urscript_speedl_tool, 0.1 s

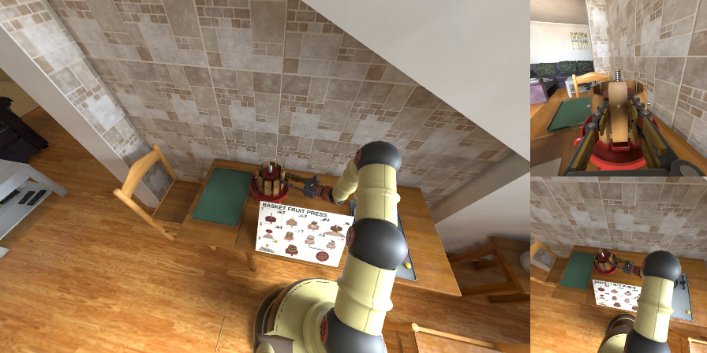R 112 811 609, -86 14 49, 49 -1 87, 35. Base. Camera 1749, 0 79 61, 100 0 0

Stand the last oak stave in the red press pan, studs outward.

speedl(in_tool([-0.019, 0.008, 0.008, 0.00, 0.00, 0.00]), a=5)
rq_move(206)
set_base([0.000, 0.000, 0.00])
